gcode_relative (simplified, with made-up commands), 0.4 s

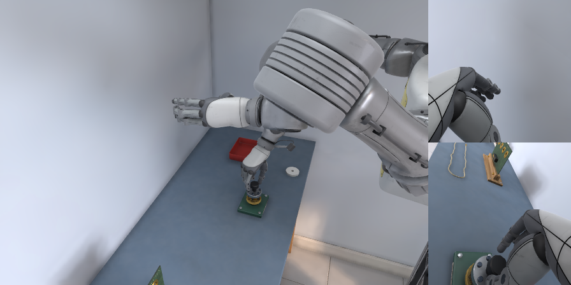R 516 -10 112, -2 1 -100, 34 94 0, 24, tips 14 22 134, 16 79 135, 7 47 80, -11 44 71. L 550 251 571, 85 -47 -25, -49 -87 -4, 104, tips 9 10 133, 25 -112 135, 7 -113 135, -11 -113 131. Base. Camera 118 831 936, 47 -68 -56, -84 -55 -3

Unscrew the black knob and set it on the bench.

T1 G91 G1 X3.4 Y-0.2 Z1.2 A0.4 B-0.2 C-45.9 S24.5
T2 G91 G1 X-0.1 Y2.0 Z-0.3
